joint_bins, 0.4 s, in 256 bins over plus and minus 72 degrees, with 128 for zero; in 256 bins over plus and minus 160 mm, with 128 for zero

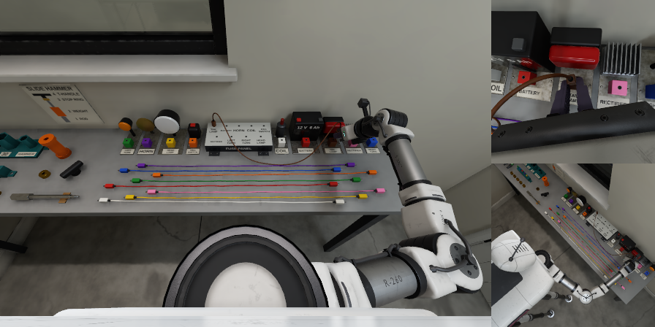R joints 85 74 -85 82 -93 60 154, 782 -364 873, 55 17 -82, 31 -95 1, 13. Torso joints 669. Base. Head 0 55. Camera 242 0 1450, 57 0 -82, 0 -100 0

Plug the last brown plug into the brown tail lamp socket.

129 126 126 128 127 126 127 0 128 128 128 128 128 128
